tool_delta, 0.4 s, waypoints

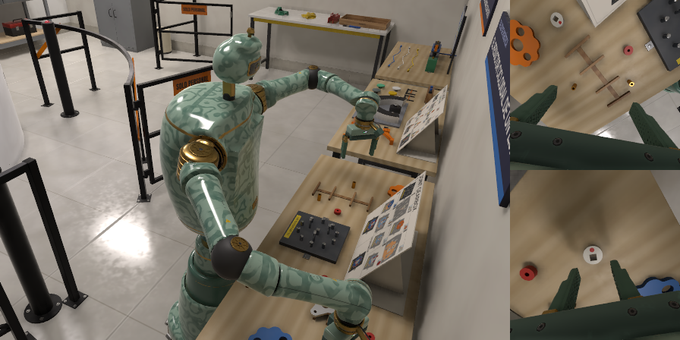R 247 906 561, 0 100 -1, -80 0 -60, 46. L 429 746 1294, 0 100 0, -97 0 -23, 110. Base. Camera 968, 2 54 84, 100 -4 0

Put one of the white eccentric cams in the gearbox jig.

R506498527 L500500500 B500500500
